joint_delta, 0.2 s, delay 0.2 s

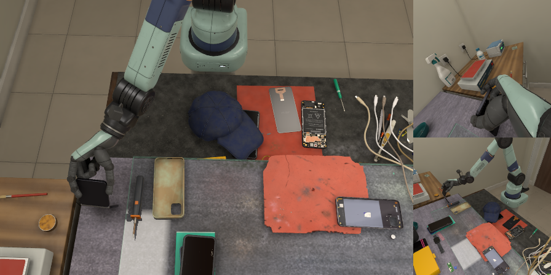R joints 8 30 -21 113 4 -28 80, 600 -265 128, 87 12 -49, 14 -99 0, 37, tips 15 10 124, 16 78 125, 6 45 63, -10 43 56, -22 42 51. Camera 869 3 975, -44 -1 -90, -3 100 0

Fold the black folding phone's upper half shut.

R535549527534479398533484t501511499i499495499m500500500r500500500l500500500
